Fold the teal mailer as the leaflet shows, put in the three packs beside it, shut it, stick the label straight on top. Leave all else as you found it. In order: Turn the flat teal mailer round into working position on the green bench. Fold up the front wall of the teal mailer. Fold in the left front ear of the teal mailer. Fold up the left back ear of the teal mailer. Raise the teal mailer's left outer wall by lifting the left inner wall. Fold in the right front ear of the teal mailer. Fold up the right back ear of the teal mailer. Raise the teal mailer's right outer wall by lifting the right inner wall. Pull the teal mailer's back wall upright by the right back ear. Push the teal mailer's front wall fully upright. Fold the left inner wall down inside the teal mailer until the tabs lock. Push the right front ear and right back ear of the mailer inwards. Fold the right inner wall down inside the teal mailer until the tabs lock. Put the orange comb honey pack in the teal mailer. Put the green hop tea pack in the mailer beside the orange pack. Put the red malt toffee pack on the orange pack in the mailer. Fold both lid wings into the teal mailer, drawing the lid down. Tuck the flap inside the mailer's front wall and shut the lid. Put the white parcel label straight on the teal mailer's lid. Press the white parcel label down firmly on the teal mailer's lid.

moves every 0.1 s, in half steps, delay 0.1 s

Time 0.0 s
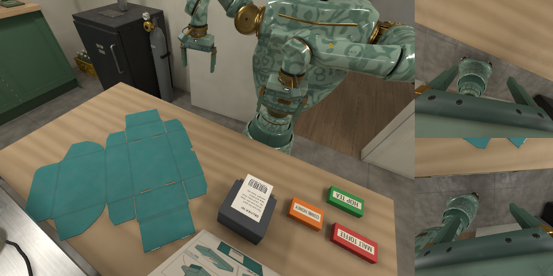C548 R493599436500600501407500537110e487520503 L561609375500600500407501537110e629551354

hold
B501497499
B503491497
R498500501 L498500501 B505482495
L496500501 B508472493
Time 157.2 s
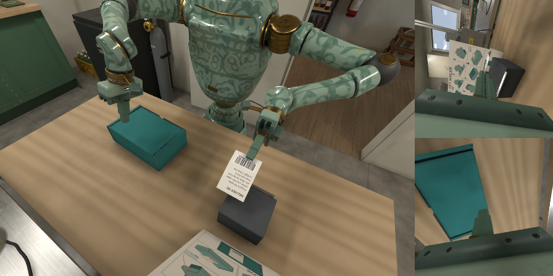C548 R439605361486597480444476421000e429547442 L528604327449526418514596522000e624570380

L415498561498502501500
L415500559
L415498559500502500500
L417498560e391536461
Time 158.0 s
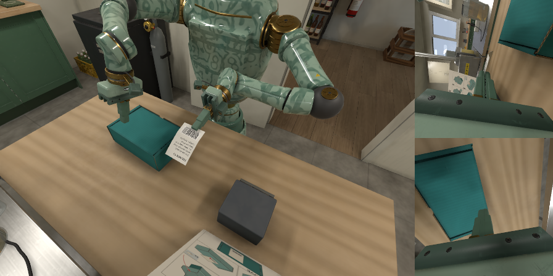C548 R439605361486597480444476421000e429547442 L490604353447526419515597522000e581584361

L417498560500502500500e390542517
L417498560e393538527
L419498560e399532531
L422500555501502502500
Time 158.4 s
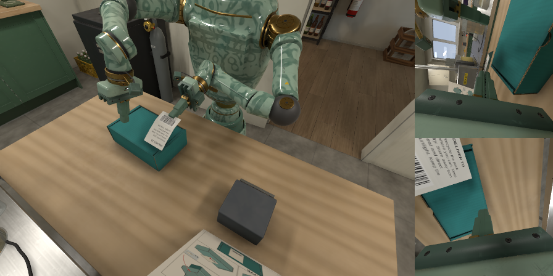C548 R439605361486597480444476421000e429547442 L472603365446526420515597521000e556594364

L428504548501504502500
L437508539
L447510531e449500524
L470508517
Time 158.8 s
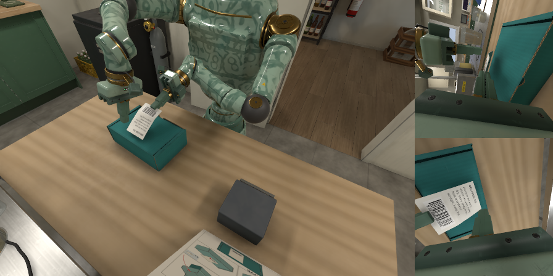C548 R439605361486597480444476421000e429547442 L456605376445526420515597521000e538598372

L491502505
L501498502500502500500
hold
R501500502 L501502502
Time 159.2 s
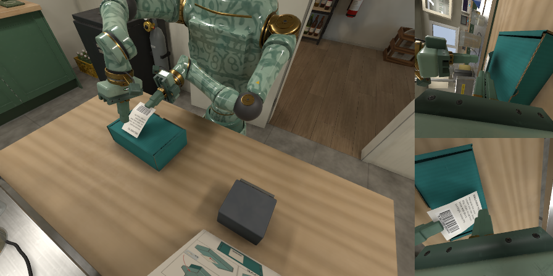C548 R439605361486597480444476421000e429547442 L451606378445526421515597521000e535598374

R501506502 L503512501500502500500
R501512502 L505520502500504500500
R501514502 L506522504
R501514502 L505522507500502500500
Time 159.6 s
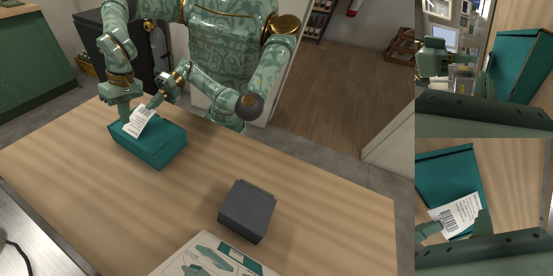C548 R439606361486597480444476421000e429548442 L452608378443526422515597521000e536598373

R501520502 L503520508
R500526500 L504520505
R500534500e499512498 L503520503
R503538501e499514498 L503518503
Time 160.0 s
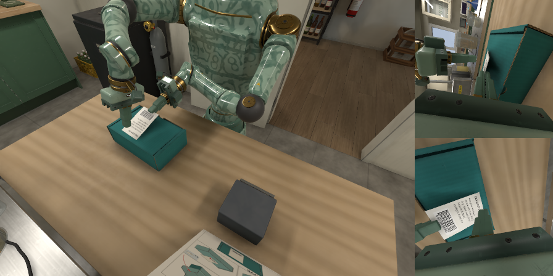C548 R438611361486597480444476421000e428550442 L453613379443526422515597521000e537600374

R503530501e499514498 L501510504
R501522502
R501518502
R501516502
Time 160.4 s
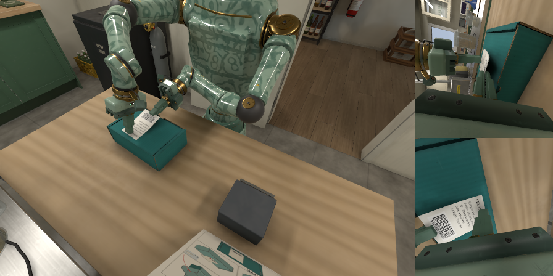C548 R439618361486597480444476421000e428553441 L453615380443526422515597521000e537601374

R500510500
hold
hold
L500498500500500500512
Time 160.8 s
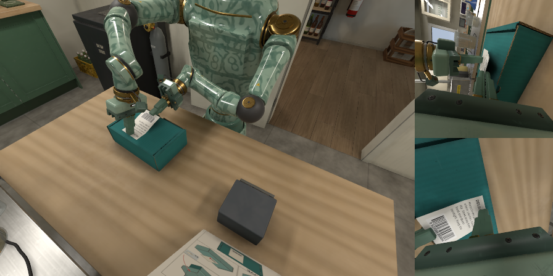C548 R439619361486597480444476421000e428554441 L453615380443526422515597521000e537601374

hold
hold
L501500502
L507498508
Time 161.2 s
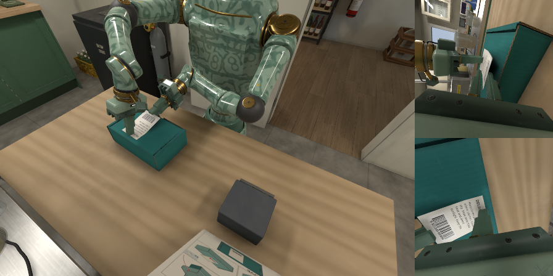C548 R439619361486597480444476421000e428554441 L453615380443526422515597521012e537601374

L515494520e502512506
L517490524502500499500
L513482519505500496500
L499480498510498492500
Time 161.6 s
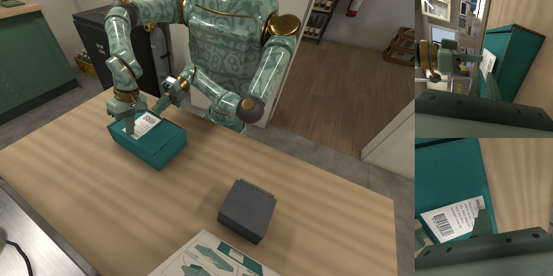C548 R439619361486597480444476421000e428554441 L455614384443526422516596521012e537603375

L480484473515498488500
L467492452517498488500
L461500442519498487500e488450479
L462506445517498488500e489452481
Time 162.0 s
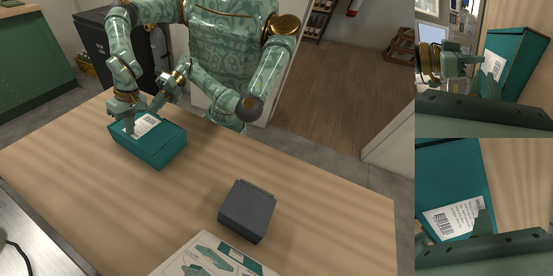C548 R439619361486597480444476421000e428554441 L452611379446538425522592531012e536600374

L467512454514500491500
L477518465509500495500
L489524481
L497524497
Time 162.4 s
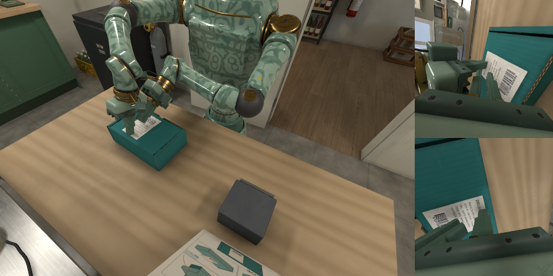C548 R439619361486597480444476421000e428554441 L445613369450549429528587540012e534593372

L505522507
L515514520
L525510536
L530510545
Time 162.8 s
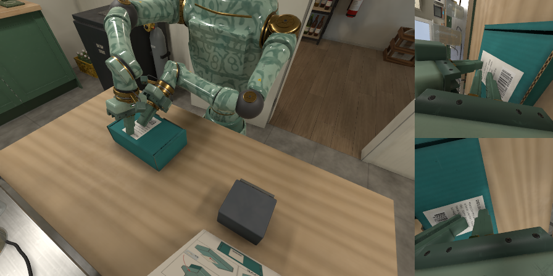C548 R439619361486597480444476421000e428554441 L446617370450548428528587540011e534595372

L531508546e504524511
L530510543
L525512536
R500500500 L517502526505500496500
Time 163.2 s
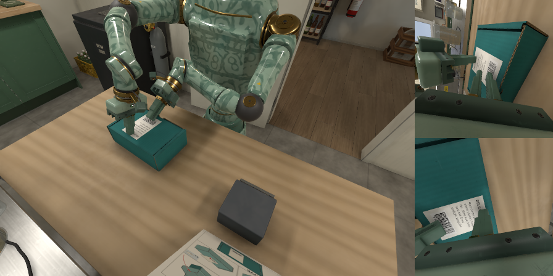C548 R439619361486597480444476421000e428554441 L452617378450548428527588539010e536600374

R500482500 L510482516
R500464500 L505460507
R500454500 L501448502
R501466502 L501460502e489488499
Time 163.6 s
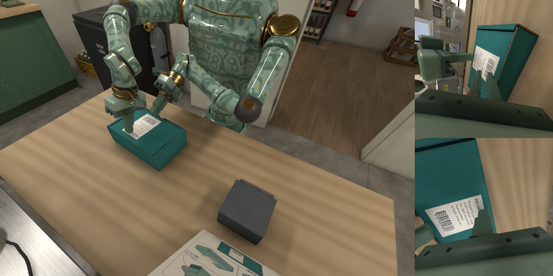C548 R439615361486597480444476421000e428552442 L454613381450550429529587540012e535602376

R500484500 L500482500
L500496500
hold
hold
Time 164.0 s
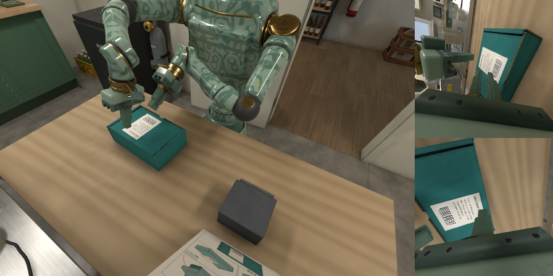C548 R439611361486597480444476421000e428550442 L454608381450550429529587541012e534601376

R500466525500500500540 L531486472509500495538
R495436553500500500540 L561472445516500490500
R477440567500500500540e449446560 L573464437517500488500e567476456
R458464576500500500540e441462567 L573466437518500485500
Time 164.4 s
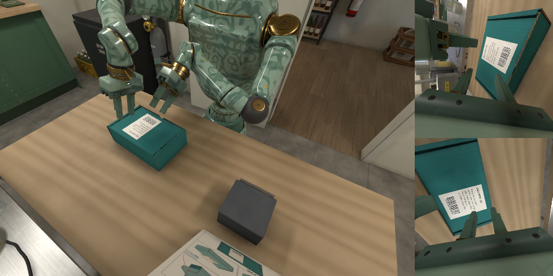C548 R438603368486597480444475421040e424544447 L462604374453558433533582547050e540600372

R443480579e440476576 L570470433518500485500
R438486583 L569472432519500487500
R436490584 L571478429519500487500e570476476
R436488584502500499500 L569480425519500487500e568478483
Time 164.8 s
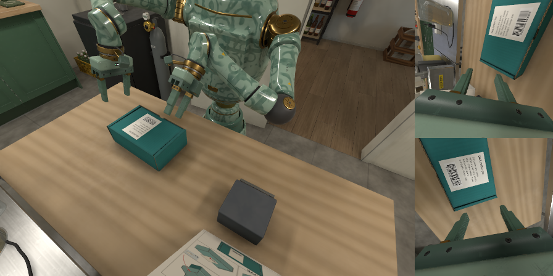C548 R425598385485597479444475421071e411538463 L478598359459571442541570558050e556592363

R436488584 L566484427519500487500e564478489
R440488578 L562484430517498488500e554476492
R464494548502500499500 L538490457510498492500
R487498517 L514496485
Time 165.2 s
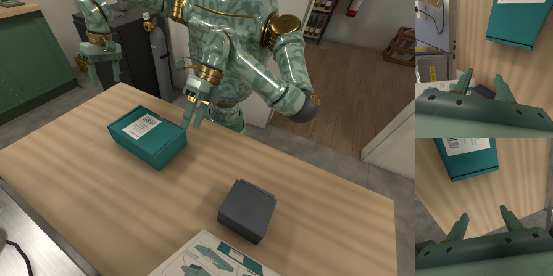C548 R412596402486597479444475421071e401538482 L491595343467581452547558567050e570587361

R499500503502500499500 L501500497500500500500
hold
R501498502
hold
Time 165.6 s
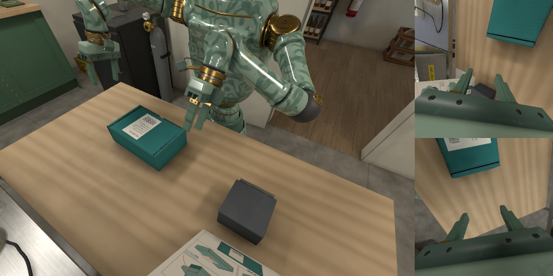C548 R412596402486597480444476421071e401539484 L492595343467582453547557567050e571587360

hold
hold
hold
hold
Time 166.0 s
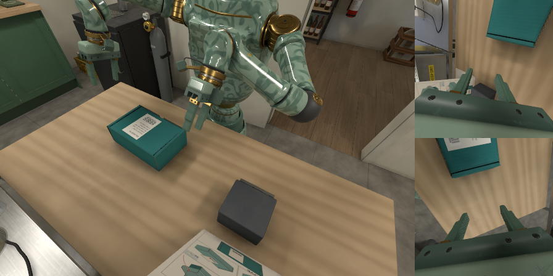C548 R411596402486597480444476421071e401538484 L492595343467582453547558567050e571587360

hold
hold
hold
hold
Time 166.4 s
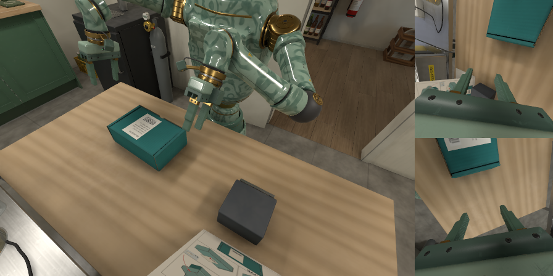C548 R411596402486597480444476421071e401538484 L492595343467582453547558567050e571587360

done
